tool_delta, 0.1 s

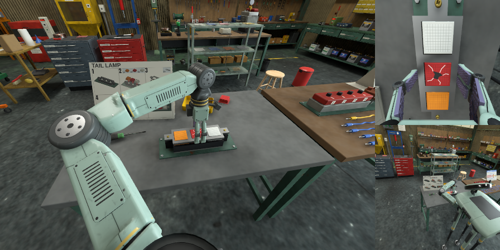R 42 423 453, 0 100 0, 16 0 -99, 84. Base. Head -7 40. Camera 495, 0 64 76, 100 0 0

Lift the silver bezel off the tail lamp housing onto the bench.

R500501486500500500491
